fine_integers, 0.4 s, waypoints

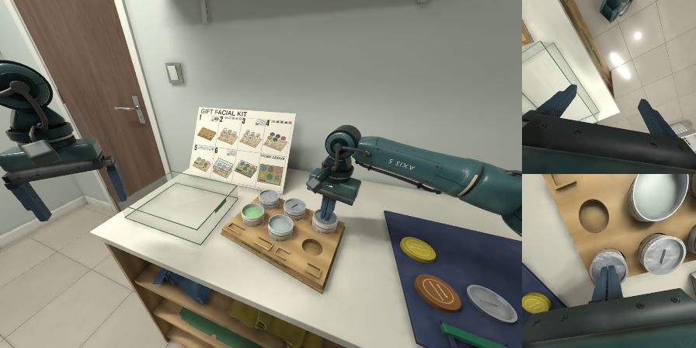R 497 -172 61, 1 0 -100, 60 80 0, 1. L 399 350 174, 0 0 -100, -50 87 0, 110. Base. Camera 120 1 400, 87 1 -49, 1 -100 0
49689,-17179,6077,9866,29704,2,98,39878,35013,17400,8109,-30326,-55,11000,0,0,0

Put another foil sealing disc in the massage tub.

49692,-17159,6074,9855,29676,-23,1598,39885,34992,17424,8109,-30324,-57,11000,-9,8,-1
